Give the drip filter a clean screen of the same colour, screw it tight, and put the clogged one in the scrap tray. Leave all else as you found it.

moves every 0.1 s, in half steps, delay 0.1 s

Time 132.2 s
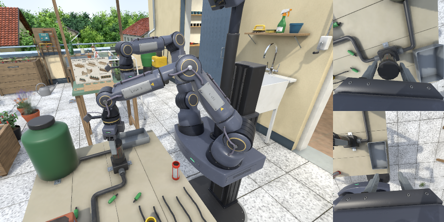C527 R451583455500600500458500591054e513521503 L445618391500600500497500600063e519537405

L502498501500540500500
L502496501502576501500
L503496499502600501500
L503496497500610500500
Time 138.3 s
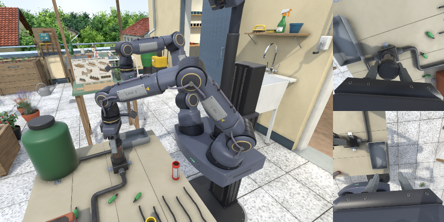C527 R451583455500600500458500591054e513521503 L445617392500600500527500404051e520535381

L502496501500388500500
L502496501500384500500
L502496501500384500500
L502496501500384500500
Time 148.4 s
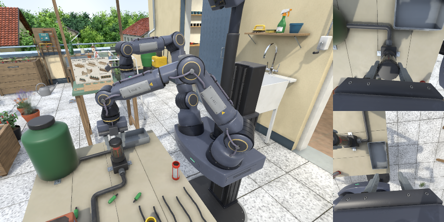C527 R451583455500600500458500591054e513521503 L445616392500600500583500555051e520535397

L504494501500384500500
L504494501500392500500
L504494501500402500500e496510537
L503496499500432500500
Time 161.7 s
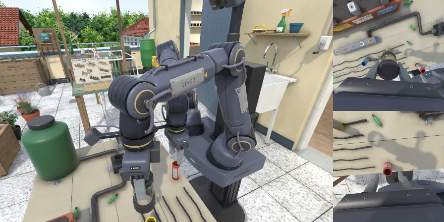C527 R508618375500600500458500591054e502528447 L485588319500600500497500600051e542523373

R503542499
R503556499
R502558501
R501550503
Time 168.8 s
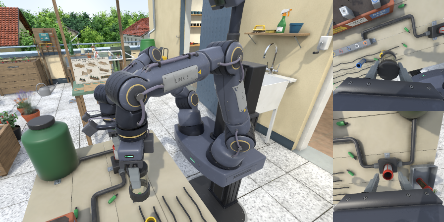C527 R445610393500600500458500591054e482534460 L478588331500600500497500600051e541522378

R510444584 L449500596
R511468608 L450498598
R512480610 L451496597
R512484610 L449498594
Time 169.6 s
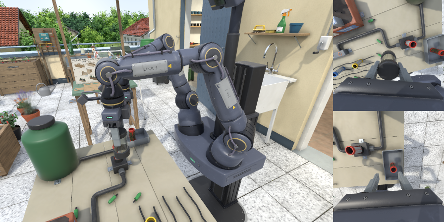C527 R450598436500600500458500591054e501522494 L456588371500600499497501600051e531527395

R511486601 L452500593
R510488582 L453512585
R509492558 L460524572e465532538
R505494530 L478538545
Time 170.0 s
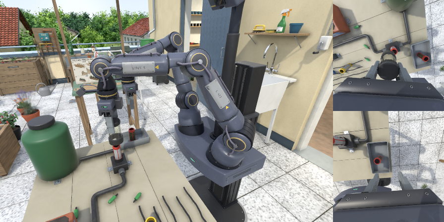C527 R452596454500600500458500591054e511521503 L446591389500600499497501600051e524533403

L492548520
L501552503
L503552499
L503552499
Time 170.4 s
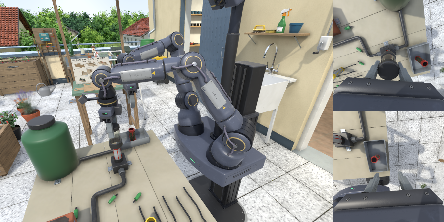C527 R452596455500600500458500591054e512521503 L445601392500600500497500600051e522535406

L503550499
L503546499
L503540497
L503524499
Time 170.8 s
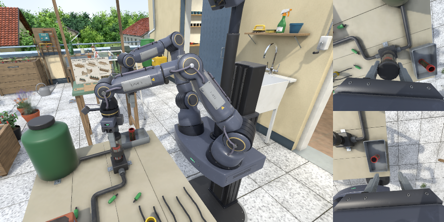C527 R452596455500600500458500591054e512521503 L445612392500600500497500600051e520536407

L503508499
hold
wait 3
R503498497 L504496495
hold
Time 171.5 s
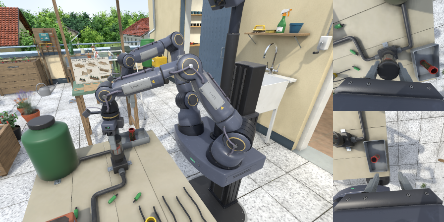C527 R452596455500600500458500591054e512521503 L445613392500600500497500600051e520536407

hold
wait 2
L502502501
L502504501
L502508501
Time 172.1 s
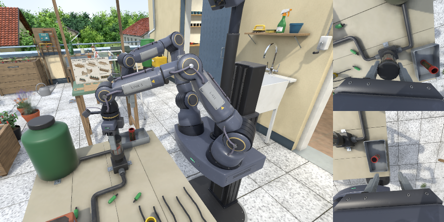C527 R452596455500600500458500591054e512521503 L445613392500600500497500600051e520537407

L503508499
L503510499
L503508499
L503508499
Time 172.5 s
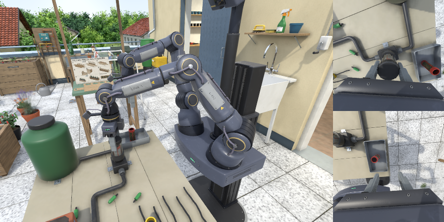C527 R452596455500600500458500591054e512521503 L445615392500600500497500600051e520537407

L503506499
L503504499
hold
hold
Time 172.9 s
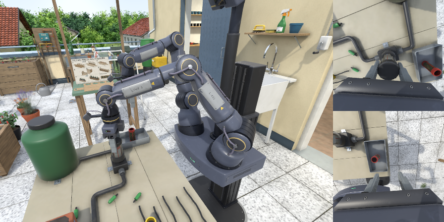C527 R452596455500600500458500591054e512521503 L445616392500600500497500600051e519537407

L502502501500538500500
L502502501500576500500
L502502501500600500500
L502502501500608500500
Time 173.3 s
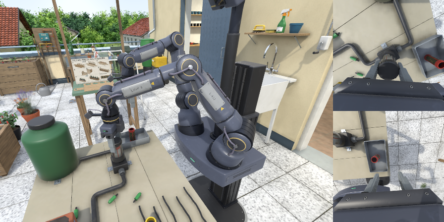C527 R452596455500600500458500591054e512521503 L445616392500600500530500595051e520536403

L502502501500616500500
L502502501500618500500
L502502501500618500500
L502502501500616500500
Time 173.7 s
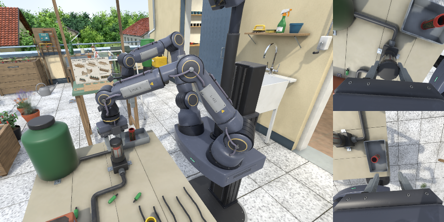C527 R452596455500600500458500591054e512521503 L445616392500600500590500543051e520535396

L502502501500618500500
L502502501500618500500
L502502501500616500500
L502502501501614498500
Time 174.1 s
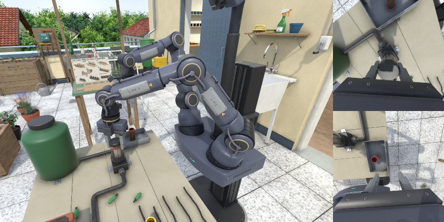C527 R452596455500600500458500591054e512521503 L445616392500600500592500462051e520534389

L502502501501618498500
L502502501501616498500
L502502501500618500500
L502502501500618500500
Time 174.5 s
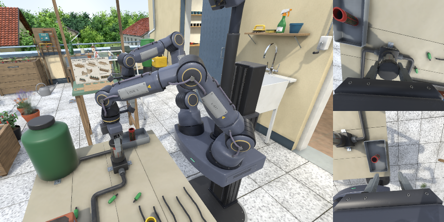C527 R452596455500600500458500591054e512521503 L445617392500600500534500406051e520535382

L502502501500618500500
L502502501500614500500
L502502501498618499500
L502502501498618499500
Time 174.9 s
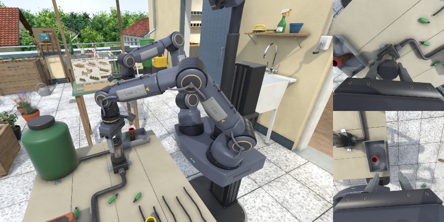C527 R452596455500600500458500591054e512521503 L445617392500600500453500412051e519537375

L502502501500618500500
L502502501500618500500
L502502501500616500500
L502502501500616500500
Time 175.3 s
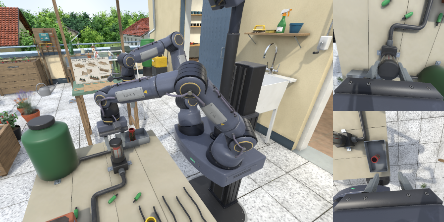C527 R452596455500600500458500591054e512521503 L445617392500600500403500475051e518539370

L502502501500618500500
L502502501500618500500
L502502501500616500500
L502502501500618500500
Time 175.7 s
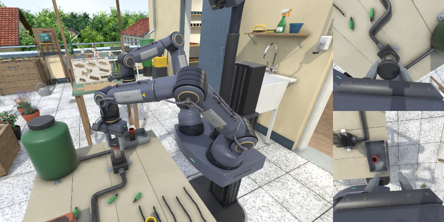C527 R452596455500600500458500591054e512521503 L445617392500600500416500555051e517542365

L502502501500618500500
L502502501500614500500
L502502501500598500500
L502500501500580500500
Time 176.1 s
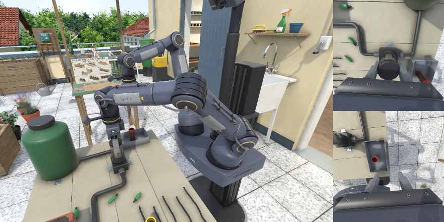C527 R452596455500600500458500591054e512521503 L445617392500600500483500599051e516545361

L502500501500546500500
L502500501500518500500
hold
hold
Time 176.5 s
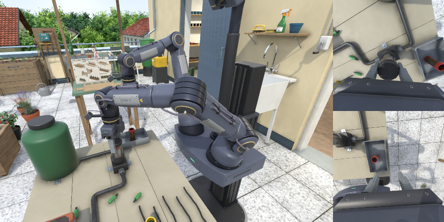C527 R452596455500600500458500591054e512521503 L445617392500600500511500599051e516546360

L502502501500500500512
hold
hold
hold
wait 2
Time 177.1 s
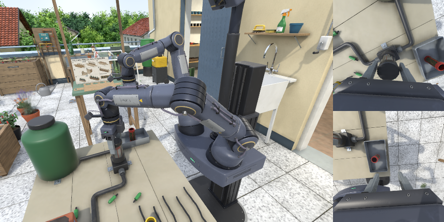C527 R452596455500600500458500591054e512521503 L445618392500600500511500599063e515546360

L504496500500496500500
L504496500500472500500
L502498501500442500500
L500500500499414502500
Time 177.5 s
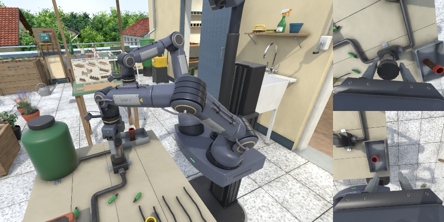C527 R452596455500600500458500591054e512521503 L445617392500600500491500600063e516545361

L503498499499394502500
L503498499500386500500
L503498499500386500500
L502498501500388500500
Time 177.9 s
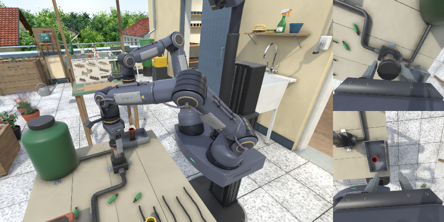C527 R452596455500600500458500591054e512521503 L445617392500600500423500564063e517542365

L502498501500384500500
L503498499500386500500
L503498499499386502500
L502498501499386502500
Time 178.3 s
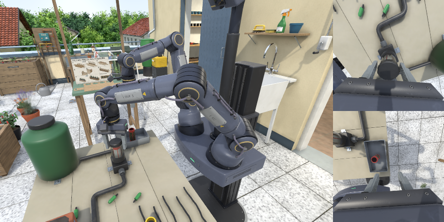C527 R452596455500600500458500591054e512521503 L445617392500600500401500485063e518539370

L503500499500386500500
L503498499500384500500
L503498499500386500500
L502498501500386500500
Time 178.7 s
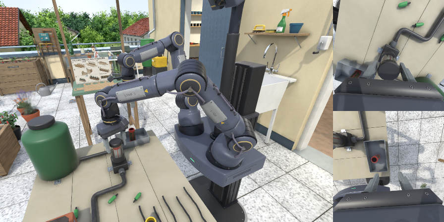C527 R452596455500600500458500591054e512521503 L445617392500600500445500417063e519537376

L502500501500386500500
L502498501500386500500
L503498499500386500500
L503498499500386500500
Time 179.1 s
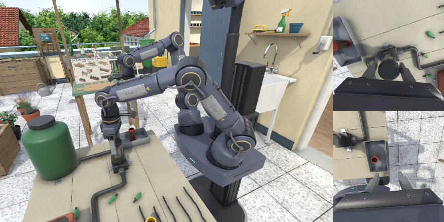C527 R452596455500600500458500591054e512521503 L445617392500600500524500403063e520535382

L503500499500386500500
L503498499499386502500e502498538
L503498499499384502500
L502498501500384500500
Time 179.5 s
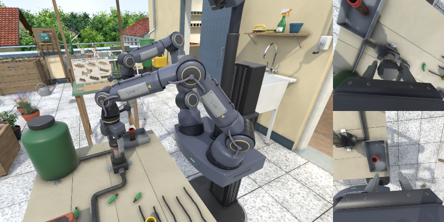C527 R452596455500600500458500591054e512521503 L445617392500600500588500453063e520535389

L503500499500386500500
L503500499500386500500
L502498501500384500500
L502498501500384500500
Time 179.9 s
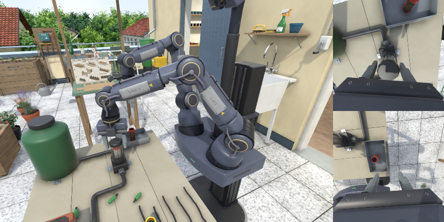C527 R452596455500600500458500591054e512521503 L445617392501600500594500533063e520535396

L503498499499384502500
L503498499499386502500
L503498499500388500500
L503498499500394500500
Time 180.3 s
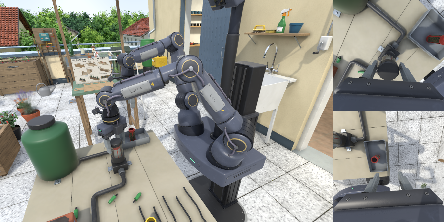C527 R452596455500600500458500591054e512521503 L445617392500600500540500592063e520536403

L503500499500408500500
L503498499500444500500
L502498501500478500500
hold
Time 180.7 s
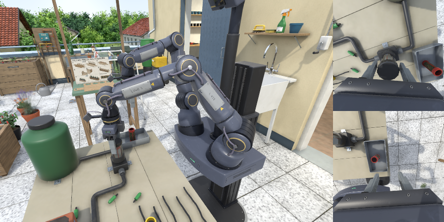C527 R452596455500600500458500591054e512521503 L445617392500600500497500600063e519538407

L503500499499500502476
hold
hold
hold
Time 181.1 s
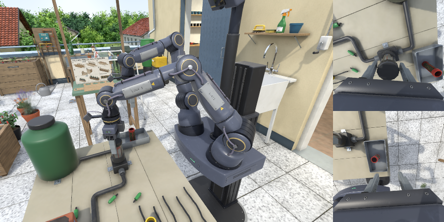C527 R452596455500600500458500591054e512521503 L445617392500600500496500600061e520537407

hold
hold
L504498501500506500500
L504498501501538498500
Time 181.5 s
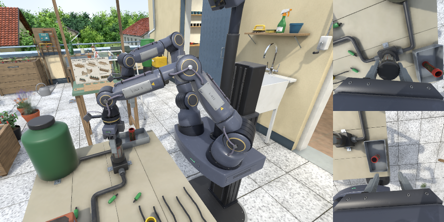C527 R452596455500600500458500591054e512521503 L445617392500600499498501600051e520537407

L504500501501572498500
L504500501500598500500
L504500501500610500500
L502500501501618498500
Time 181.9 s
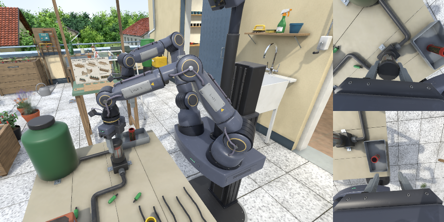C527 R452596455500600500458500591054e512521503 L445617392500600500557501582051e520536401

L502500501501616498500
L502500501500616500500
L502500501500614500500
L502500501501616498500
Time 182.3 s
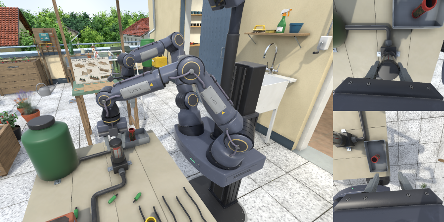C527 R452596455500600500458500591054e512521503 L445617392500600500599501512051e520535393

L502500501501614498500
L502500501501616498500
L502500501501616498500
L502500501500614500500
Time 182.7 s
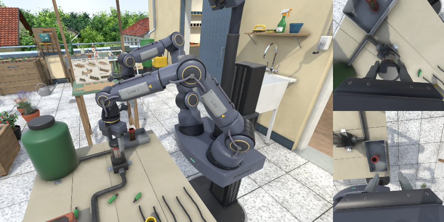C527 R452596455500600500458500591054e512521503 L445617392499600500576500434051e520535386

L502500501500614500500
L502500501498614499500
L502500501498614499500
L502500501498618499500
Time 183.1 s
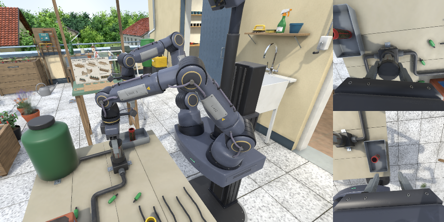C527 R452596455500600500458500591054e512521503 L445617392500600500502500400051e520536380

L502500501498614499500e495506481
L502500501498616499500
R502500501 L502500501498614499500
L502500501500616500500
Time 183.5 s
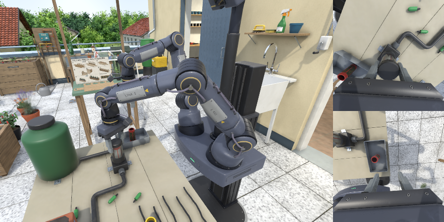C527 R452596455500600500458500591054e512521503 L445618392500600500427500432051e519537374

L502500501500614500500
L502500501500616500500
L502500501500616500500
L502500501500616500500
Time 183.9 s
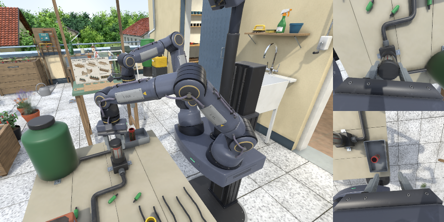C527 R452596455500600500458500591054e512521503 L445618391500600500400500508051e518540369

L502500501500614500500
L502500501500616500500
L502500501500614500500
L502500501500616500500
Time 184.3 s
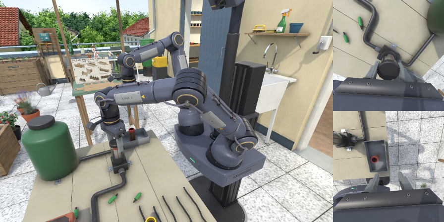C527 R452596455500600500458500591054e512521503 L445618392500600500438500578051e517543364

L502500501500614500500
L504500501500598500500
L504500501500576500500
L502500501500542500500
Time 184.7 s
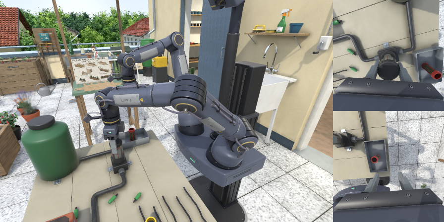C527 R452596455500600500458500591054e512521503 L445618392500600500504500600051e516545360

L502500501500516500500
hold
hold
L502500501500500500512
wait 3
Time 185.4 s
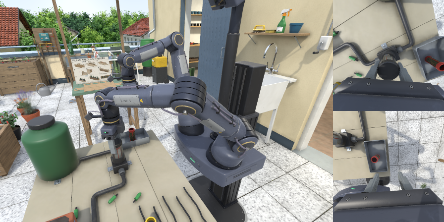C527 R452596455500600500458500591054e512521503 L445618392500600500512500599051e516546360

hold
hold
L503498499500494500500
L503498499500470500500
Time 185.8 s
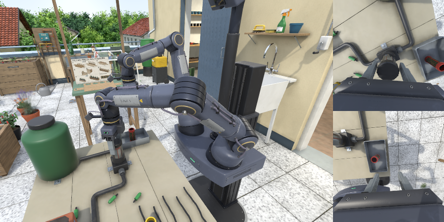C527 R452596455500600500458500591054e512521503 L445618392500600500511500599063e516546360

L503498499500442500500
L503498499500414500500
L503498499500396500500
L504498501500388500500
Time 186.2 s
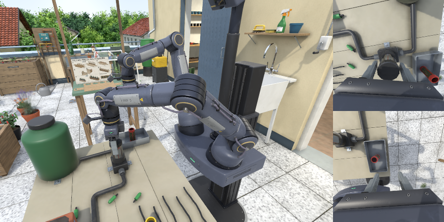C527 R452596455500600500458500591054e512521503 L445618392500600500464500593063e516543363

L502498501499388502500
L502498501499386502500
L503498499500386500500
L503500499500384500500
